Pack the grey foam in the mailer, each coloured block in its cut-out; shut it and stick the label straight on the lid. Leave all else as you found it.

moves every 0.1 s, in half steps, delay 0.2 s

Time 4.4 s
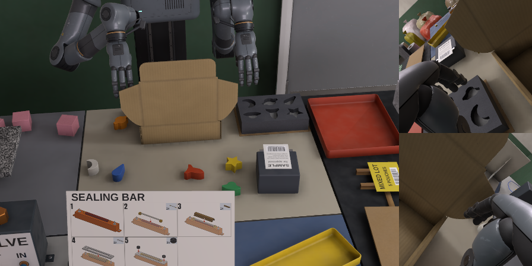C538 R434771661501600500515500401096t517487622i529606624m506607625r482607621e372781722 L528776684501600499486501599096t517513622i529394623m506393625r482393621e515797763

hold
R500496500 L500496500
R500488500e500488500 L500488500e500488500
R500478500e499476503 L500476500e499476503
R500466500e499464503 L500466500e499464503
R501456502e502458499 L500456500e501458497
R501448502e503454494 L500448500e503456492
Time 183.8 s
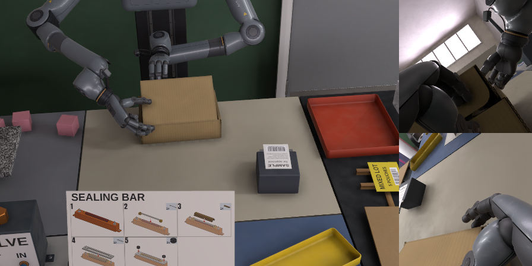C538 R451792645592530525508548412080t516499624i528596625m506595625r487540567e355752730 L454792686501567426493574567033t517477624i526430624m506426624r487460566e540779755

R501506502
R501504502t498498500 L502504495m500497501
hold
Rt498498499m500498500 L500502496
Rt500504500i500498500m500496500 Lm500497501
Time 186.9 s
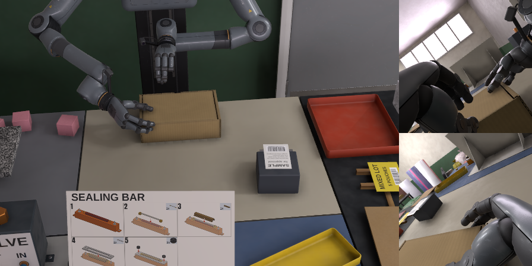C538 R450796648594534511509506401064t522507624i527588625m506589624r487540565e353762739 L461785690500576435495565576023t517472623i525432625m506433624r487460567e548775757

L575466429512504498500e555440501
L579472427510502497500e550440505
L582480428506502499500e544444511
L583486429504502498500e539448513
L584492431504502498500e535452515
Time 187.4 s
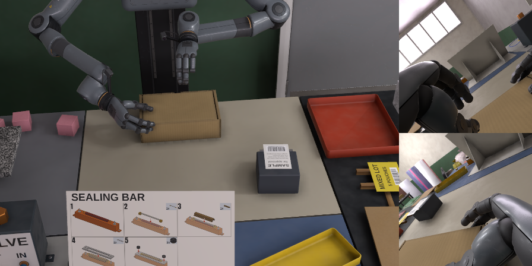C538 R450796648594534511509506401064t522507624i527588625m506589624r487540565e353761739 L481775671499583445500555583026t517474624i525432625m506432625r487460567e563759756

L586496432e527458513
L587500434502500499500e522464511
L585504435e515472508
L587508434e509480504
L588512436e504486500
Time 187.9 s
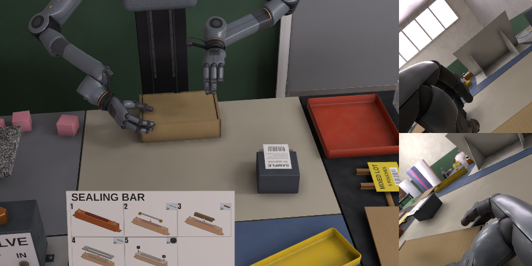C538 R450796648594534511509507401064t522507624i527588625m506589624r487540565e353762739 L503773653500585447502553585026t517474624i525432625m506432625r487460567e572747760

L586516436
L585518435
L585522435
L584524436
L582528437
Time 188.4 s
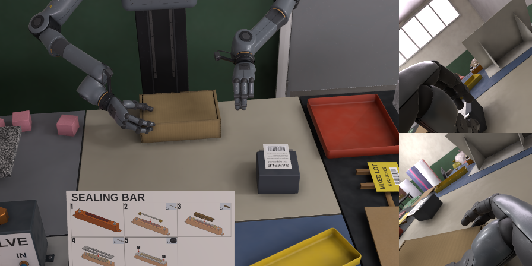C538 R450796648594534511509506401064t522507624i527588625m506589624r487540565e353761739 L526776635500585448502552585026t517474624i525432625m506432625r487460567e572743759

L576528438
L567528442
L547522460
L527514474498498501500
Rt495498500 L511508490
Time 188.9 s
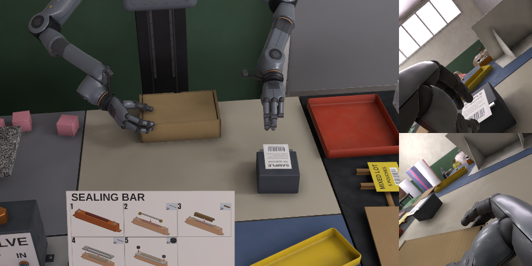C538 R450796647594534511509507401064t522507624i527588625m506589624r487540565e353761739 L547782618499585448502552585026t517474624i525432625m506432625r487460567e567745751

hold
L500500500
hold
L499502498
L496510497
L495520494
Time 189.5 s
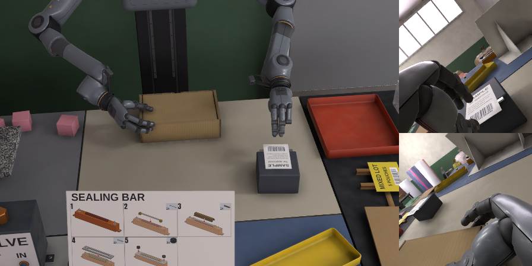C538 R450796647594534511509507401064t522507624i527588625m506588624r487540565e353761739 L551784615499585447501553585026t517474624i525432625m506432625r487460567e565747748

L495528491
L497534490
L498530488
L499520485
L500508482500502500500
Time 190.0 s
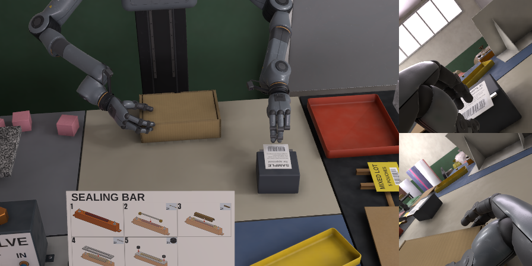C538 R450796647594534511509507401064t522507624i527588625m506588624r487540565e353762739 L550790613499585447501553585026t517474624i525432625m506432625r487460567e562751747

L501504486
L500498491
hold
hold
hold
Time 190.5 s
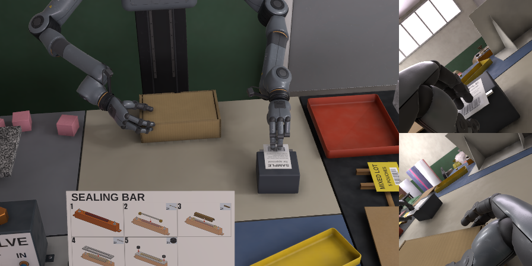C538 R450796647594534511509507401064t522507624i527588625m506588624r487540565e353761739 L550793609499585447501553585026t517474624i525432625m506432625r487460567e558752743

R499494498t495501500i500498500m500497500 L501496502t500495500i499506500m500505500
R497480495t496506500i500496500m500495500r500500498 L500492504
R495456491t497511500i500494500m500493500r500500497 L499488503t500495500i499506500m500505500
R494442489498500501500 L500488500t500496500i499506500m500505500
R488452486496498509500t499496499i500501499m500501500r500500503 L500486496t500496500i499506500m500505500
R482472482492494520500e490462481 L499488494t500496500i499507500m500505500
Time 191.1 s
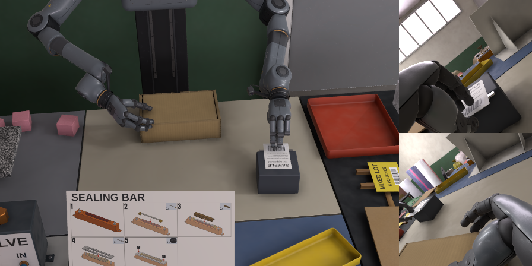C538 R450792646593534511509506401055t517512624i527585625m506584624r487541564e352759739 L550791610499585447501553585016t517470624i525438625m506437625r487460567e559751744

R482486487491492525500t500493500i500502500 L501490493t500496500i499507499m500505500
R490496494493496517500t500497500 Lt500496500m500505500
Lt500495500m500505500
Lt500498499m500501499
Lt500494498i500504499m500502499r500500499
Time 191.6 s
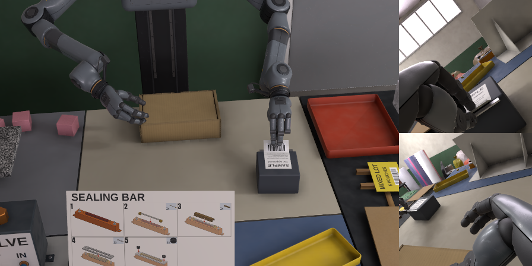C538 R446785643587548512513503401060t517509624i527585625m506585624r487540566e349751735 L550789608499585447501553585002t517465624i524447625m506444625r487460567e560749743

R500492500 L499492498t501490496i499507497m500504497r500500497
R501480502 L500480496t501488496m500505497
R500478509496498509500 L500464491i499508497r500500497
R502486517492494520500 L500450491r500500497
R504492525489492526500 L500434491r500500497
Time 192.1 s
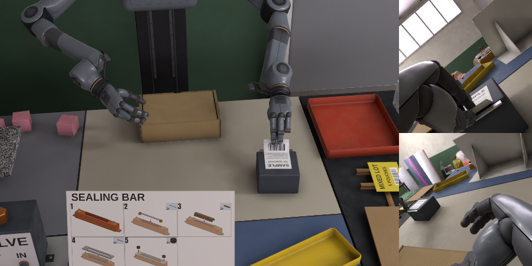C538 R446783643587548512512502401060t517508623i527585625m506585624r487541566e349751735 L550787608499585447501553585000t517461623i524447624m506447624r487460564e560747742

R504494529488490529500 L499424494r500500497
R504496529486490530500 L494422501m500504499r500500497
R506496529485490531500 L485430510500498500500
R506496529485490528500 L466456529r500499498
R507494526486492525500 L445482549497498499500
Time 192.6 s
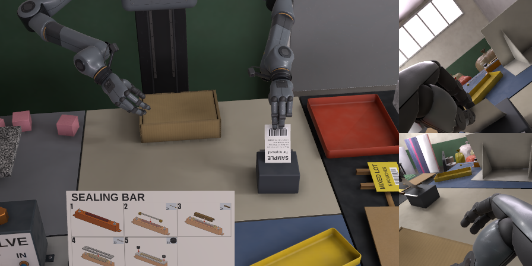C538 R447781650572568512520497402060t517508623i527585625m506585624r487541566e346746735 L549769606499585447501553585000t517460623i524448624m506447623r487460560e564735741

R503496519490494519500 L432500560496498500500e523520540
R502498512493496513500 L431502561496498500500r500499499
R501500506 L432502560496498500500
L431502561
L429502562497498499500
